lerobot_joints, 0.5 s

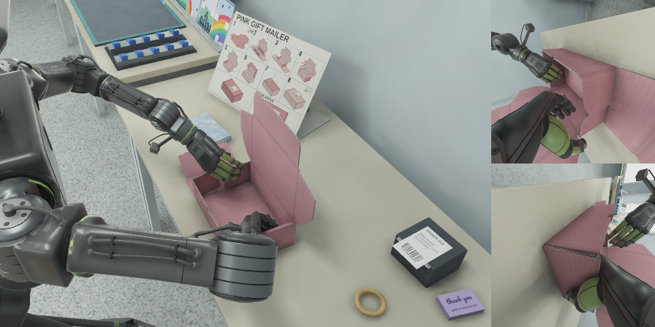R joints 90 35 -137 105 -18 -27 48, 508 -116 833, 74 -10 -67, 1 99 -14, 4, tips 13 35 123, 21 55 122, 4 54 125, -12 54 120, -27 53 108. L joints 49 52 -73 112 39 -34 -50, 509 128 893, 82 4 -58, 11 97 22, 55, tips 15 -12 124, 20 -82 125, 4 -82 125, -13 -81 122, -28 -84 109. Torso joints 456. Base. Camera 149 -746 1733, 32 68 -66, 90 -43 -1
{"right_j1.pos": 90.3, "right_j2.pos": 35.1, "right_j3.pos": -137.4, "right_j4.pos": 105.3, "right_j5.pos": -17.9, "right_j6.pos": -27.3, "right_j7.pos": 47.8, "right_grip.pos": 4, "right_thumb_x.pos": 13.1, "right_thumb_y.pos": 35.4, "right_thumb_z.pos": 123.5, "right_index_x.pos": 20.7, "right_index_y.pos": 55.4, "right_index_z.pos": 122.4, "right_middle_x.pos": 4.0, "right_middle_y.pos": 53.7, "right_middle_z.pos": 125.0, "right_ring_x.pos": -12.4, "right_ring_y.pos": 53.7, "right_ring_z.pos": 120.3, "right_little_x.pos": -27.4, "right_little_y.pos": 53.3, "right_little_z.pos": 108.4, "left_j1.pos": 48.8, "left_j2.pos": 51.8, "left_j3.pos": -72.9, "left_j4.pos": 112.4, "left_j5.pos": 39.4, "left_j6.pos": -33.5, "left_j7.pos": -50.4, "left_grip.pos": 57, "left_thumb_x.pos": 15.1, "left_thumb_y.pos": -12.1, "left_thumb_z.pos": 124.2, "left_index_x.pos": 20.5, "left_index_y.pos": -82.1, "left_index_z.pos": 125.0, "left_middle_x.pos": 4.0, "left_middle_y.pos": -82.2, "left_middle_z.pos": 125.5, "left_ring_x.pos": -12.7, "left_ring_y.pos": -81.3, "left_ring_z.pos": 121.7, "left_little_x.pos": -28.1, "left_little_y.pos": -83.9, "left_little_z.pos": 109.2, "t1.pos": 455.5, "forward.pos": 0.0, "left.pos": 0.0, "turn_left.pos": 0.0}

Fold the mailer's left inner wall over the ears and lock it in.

{"right_j1.pos": 88.2, "right_j2.pos": 35.2, "right_j3.pos": -136.6, "right_j4.pos": 104.5, "right_j5.pos": -19.9, "right_j6.pos": -28.0, "right_j7.pos": 47.8, "right_grip.pos": 0, "right_thumb_x.pos": 18.1, "right_thumb_y.pos": 59.1, "right_thumb_z.pos": 113.6, "right_index_x.pos": 20.5, "right_index_y.pos": 50.7, "right_index_z.pos": 120.7, "right_middle_x.pos": 4.6, "right_middle_y.pos": 45.5, "right_middle_z.pos": 121.4, "right_ring_x.pos": -12.3, "right_ring_y.pos": 53.9, "right_ring_z.pos": 120.2, "right_little_x.pos": -27.5, "right_little_y.pos": 53.3, "right_little_z.pos": 108.4, "left_j1.pos": 51.1, "left_j2.pos": 59.7, "left_j3.pos": -68.2, "left_j4.pos": 115.9, "left_j5.pos": 57.8, "left_j6.pos": -29.7, "left_j7.pos": -43.8, "left_grip.pos": 58, "left_thumb_x.pos": 14.9, "left_thumb_y.pos": -11.0, "left_thumb_z.pos": 124.9, "left_index_x.pos": 20.4, "left_index_y.pos": -82.4, "left_index_z.pos": 124.9, "left_middle_x.pos": 4.1, "left_middle_y.pos": -82.5, "left_middle_z.pos": 125.6, "left_ring_x.pos": -12.7, "left_ring_y.pos": -82.2, "left_ring_z.pos": 121.6, "left_little_x.pos": -27.9, "left_little_y.pos": -84.5, "left_little_z.pos": 109.0, "t1.pos": 455.2, "forward.pos": 0.0, "left.pos": 0.1, "turn_left.pos": 0.0}
